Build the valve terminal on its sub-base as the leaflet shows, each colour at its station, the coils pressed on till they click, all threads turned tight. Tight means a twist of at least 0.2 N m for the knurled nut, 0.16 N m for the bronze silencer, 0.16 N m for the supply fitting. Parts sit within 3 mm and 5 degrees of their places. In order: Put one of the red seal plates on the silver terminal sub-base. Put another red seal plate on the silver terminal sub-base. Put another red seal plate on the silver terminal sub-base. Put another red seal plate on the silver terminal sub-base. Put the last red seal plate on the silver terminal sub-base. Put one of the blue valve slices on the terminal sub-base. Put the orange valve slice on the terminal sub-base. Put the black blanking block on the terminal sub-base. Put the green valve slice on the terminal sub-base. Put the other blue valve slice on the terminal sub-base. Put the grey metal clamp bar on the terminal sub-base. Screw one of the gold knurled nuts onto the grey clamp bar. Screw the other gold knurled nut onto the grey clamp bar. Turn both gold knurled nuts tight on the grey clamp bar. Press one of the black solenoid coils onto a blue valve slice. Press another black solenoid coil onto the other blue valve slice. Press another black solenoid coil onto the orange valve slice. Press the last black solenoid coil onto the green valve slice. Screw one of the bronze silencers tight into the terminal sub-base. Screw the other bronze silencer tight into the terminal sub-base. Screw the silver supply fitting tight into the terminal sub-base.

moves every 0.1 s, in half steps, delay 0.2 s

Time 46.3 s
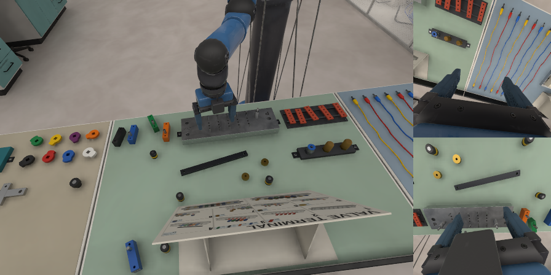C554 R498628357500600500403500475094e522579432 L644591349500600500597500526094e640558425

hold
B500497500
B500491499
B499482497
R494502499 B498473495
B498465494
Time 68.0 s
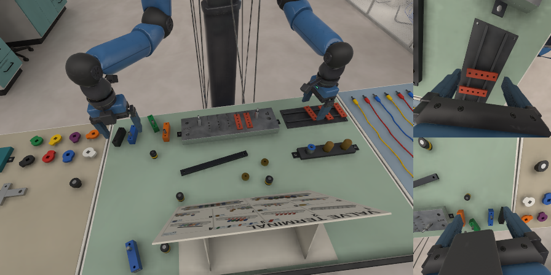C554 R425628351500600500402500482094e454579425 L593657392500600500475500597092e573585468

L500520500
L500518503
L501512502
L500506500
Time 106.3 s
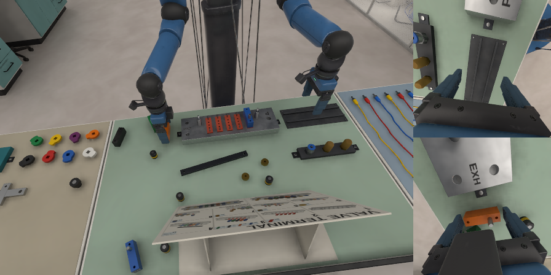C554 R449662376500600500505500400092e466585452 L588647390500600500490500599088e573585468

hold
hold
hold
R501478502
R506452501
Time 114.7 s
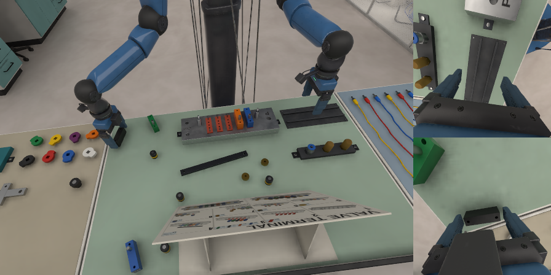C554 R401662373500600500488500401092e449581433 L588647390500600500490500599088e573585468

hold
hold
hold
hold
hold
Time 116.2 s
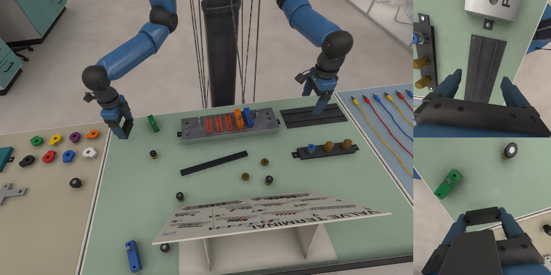C554 R416650374500600500490500400076e458584441 L587647390500600500490500599088e573585468

R616480509500492497500
R615480507499494498500
R618480508499492498500
R617478511500492497500
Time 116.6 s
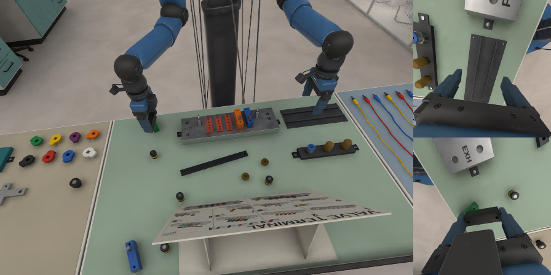C554 R441644376499600500496500400076e465585452 L588647390500600500490500599088e573585468

R617478511500492497500
R618480508502492499500
R618482508502494499500
R618482508499494498500
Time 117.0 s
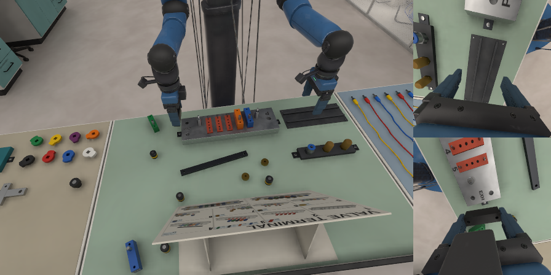C554 R467640377499600500502500400076e466585457 L588647390500600500490500600088e573585468

R619488507499494498500
R615500507500494497500
R601518508500494497500
R579532505
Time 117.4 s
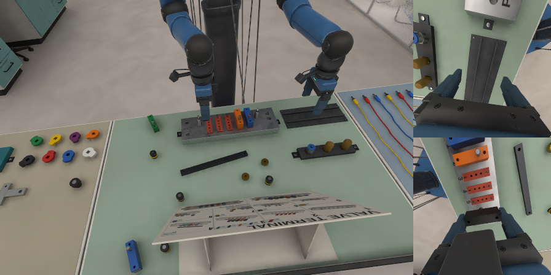C554 R492636379499600500506500400076e465585454 L588647390500600500490500600088e573585468

R548538503499498498500
R523538501
R507530500
R502518499
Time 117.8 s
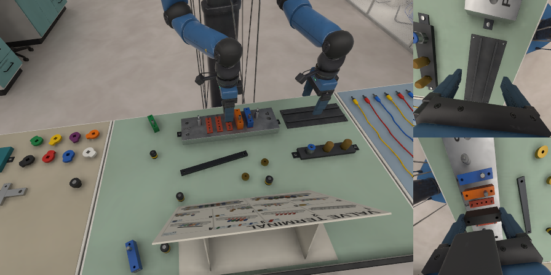C554 R509642380499600500509500400076e468585449 L588647390500600500490500599088e573585468

R500506500500498500500
hold
hold
R500500500
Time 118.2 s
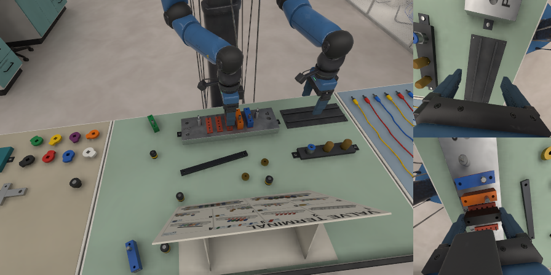C554 R510647380500600500510500401076e469585448 L587647390500600500490500599088e573585468

hold
R500504500
R500506500
R500508500
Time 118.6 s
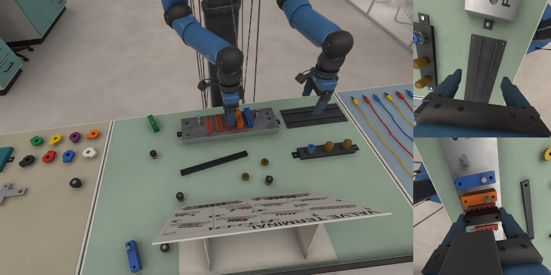C554 R510647380500600500510500401076e469585448 L588647390500600500490500599088e573585468

R500510500
R500510500
R500510500
R500510500
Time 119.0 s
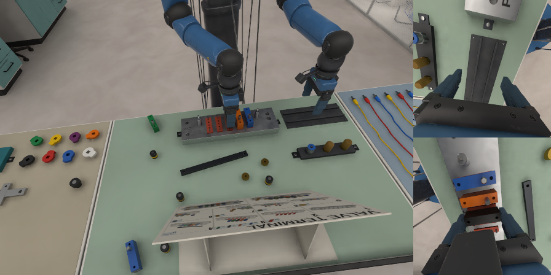C554 R510650380500600500510500401076e469585448 L588647390500600500490500599088e573585468

R500510500
R500510500
R500508500
hold
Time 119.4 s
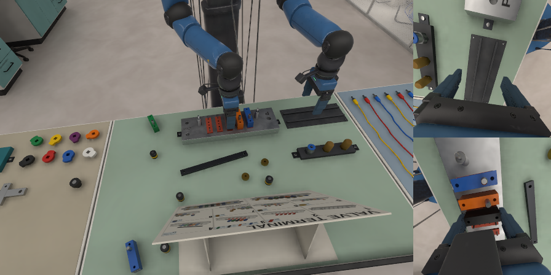C554 R510652380500600500510500401076e469585448 L588647390500600500490500599088e573585468

R500502500
hold
hold
R500502500500500500512
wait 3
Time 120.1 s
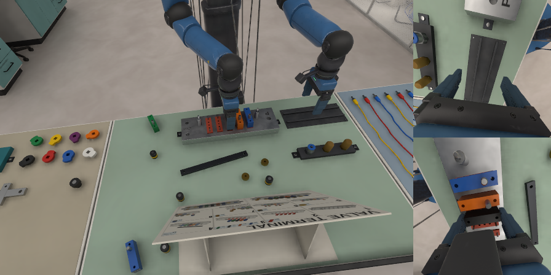C554 R510653380500600500510500401076e469584448 L588647390500600500490500599088e573585468

hold
hold
R501496502
R500480503
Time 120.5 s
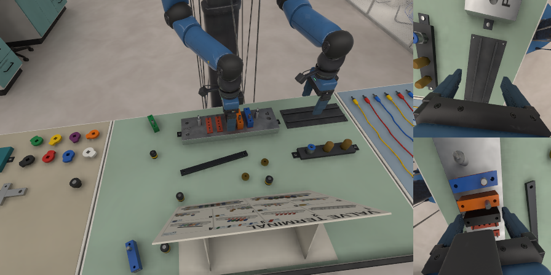C554 R510653380500600500510500401088e469585448 L588647390500600500490500599088e573585468

R494464502500500500504
R471466503500498500500
R440478505500494500500
R410492507500490500500
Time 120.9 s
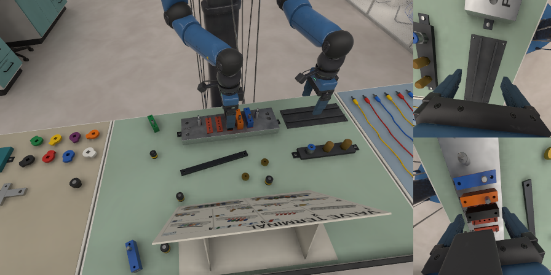C554 R509648380500600500511500401088e469585449 L588647390500600500490500599088e573585468

R388500510500486500500
R378502515500482500500
R378502515501480502500
R379502512501480502500
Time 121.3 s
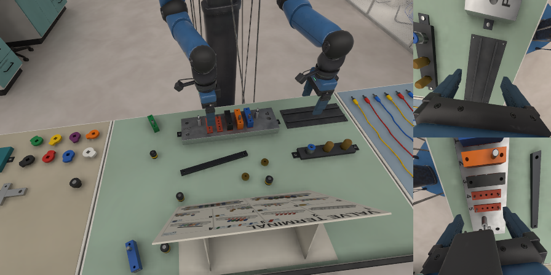C554 R488646382501600500519500402092e464585457 L588647390500600500490500600088e573585468

R378502510500480503500
R378502510500480503500
R379504512500482503500
R386504512500484503500
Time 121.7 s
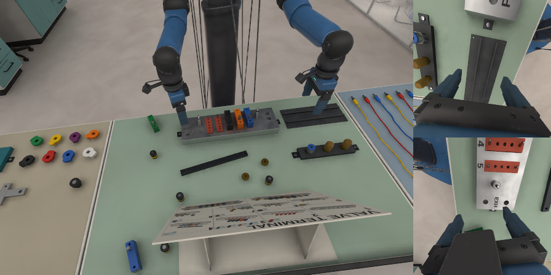C554 R462647386501600500534500406092e466584465 L588647390500600500490500599088e573585468

R396504509501486502500
R421508506501490502500
R450514506500494503500
R477516502
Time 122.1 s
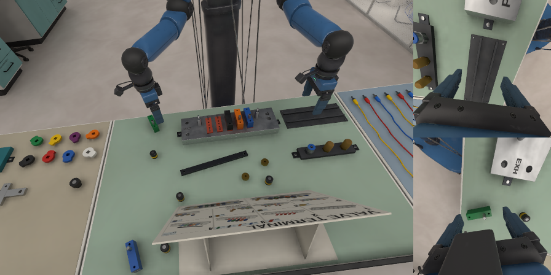C554 R438648388501600500545500411092e469584462 L588647390500600500490500599088e573585468

R494514499
hold
R500502500
hold
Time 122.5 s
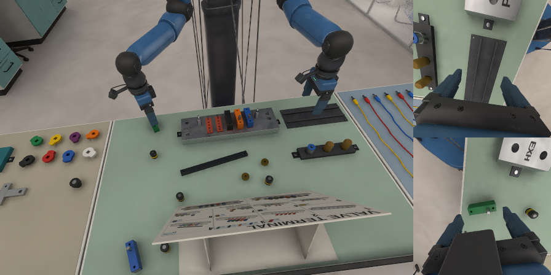C554 R434651388500600500546500411092e469584460 L588647390500600500490500599088e573585468

hold
R498508501
R498516501
R497524500
R498532501
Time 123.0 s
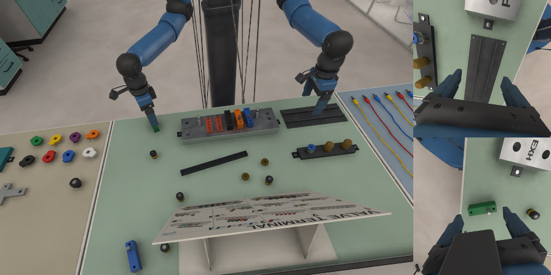C554 R434652389500600500546500411092e469584460 L588647390500600500490500599088e573585468

R500534500
R500532500
R500524500
R500514500
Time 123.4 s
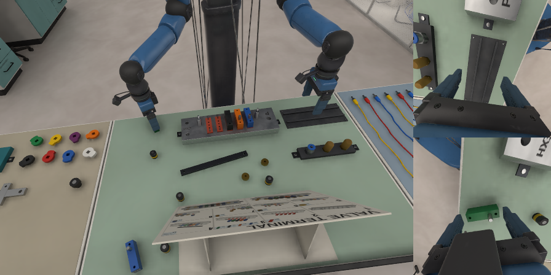C554 R433659389500600500546500411092e469584459 L588647390500600500490500599088e573585468

R500506500
hold
hold
R500498500500500500472
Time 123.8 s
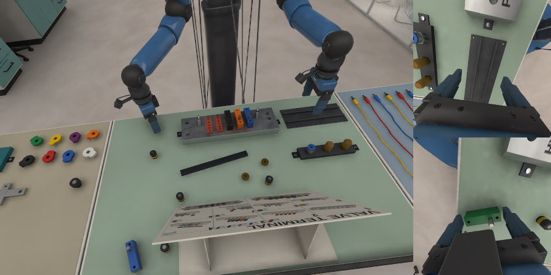C554 R433662389500600500546500411092e468585458 L588647390500600500490500599088e573585468

hold
R500500500
hold
hold
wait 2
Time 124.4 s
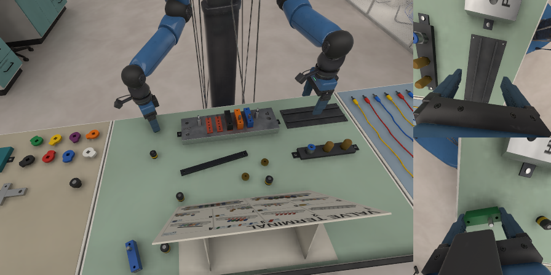C554 R433662389500600500546500411076e468585458 L588647390500600500490500599088e573585468

hold
R512484499499502498500
R527468496499504498500
R556456493500508500500
R584450490500512500500
R600450489500514500500
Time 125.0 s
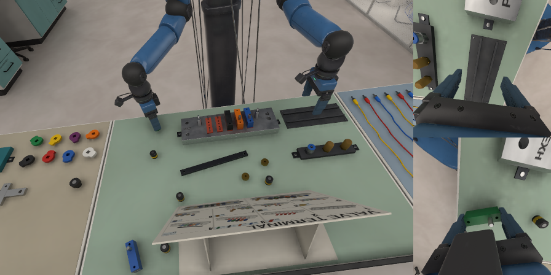C554 R436659388500600500545500411076e469584460 L587647390500600500490500599088e573585468

R606450487502516499500
R607450486500518497500
R607450486500518497500
R609452485500518497500
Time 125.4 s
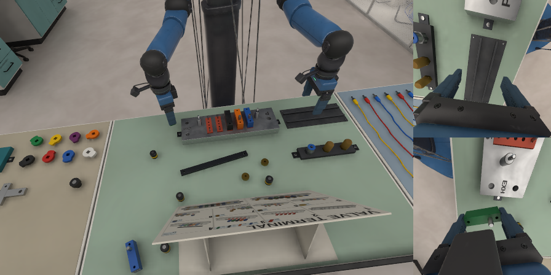C554 R456648385499600500535501406076e467584464 L588647390500600500490500599088e573585468

R610456486500518497500
R612468485499518498500
R607484486500516500500
R588512490502512499500
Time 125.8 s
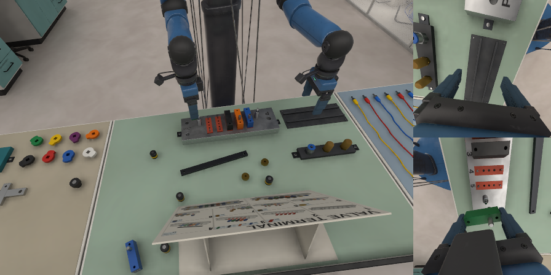C554 R480637382500600500522500402076e464584460 L587647390500600500490500600088e573585468

R563536492500510497500
R533546494500508497500
R513542498
R504530499
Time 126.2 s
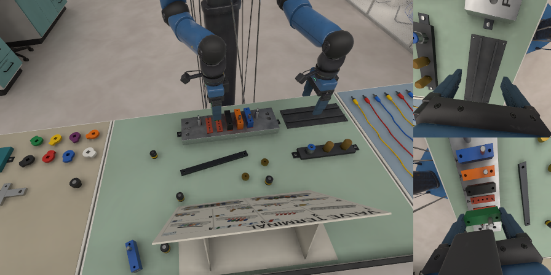C554 R499639380499600500512500401076e466585452 L588647390500600500490500600088e573585468

R500518500
R500508500
hold
hold
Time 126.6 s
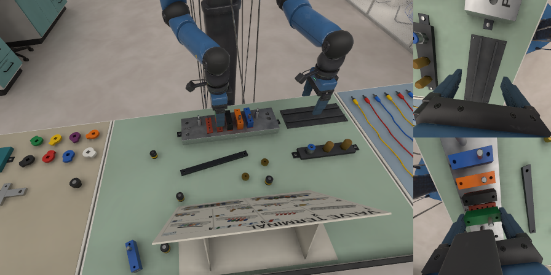C554 R501647379500600500511500401076e467585451 L587647390500600500490500599088e573585468

hold
R500500500
R499504498500502500500
R499508498
R500510500
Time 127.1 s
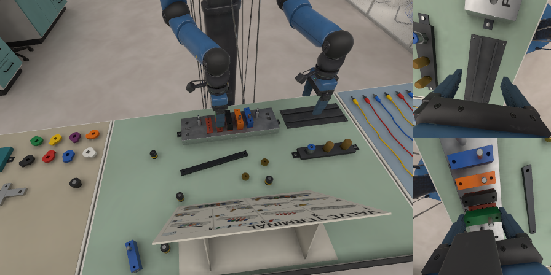C554 R501647379500600500511500401076e467585451 L588647390500600500490500599088e573585468

R500510500
R498510501
R498510501
R500510500
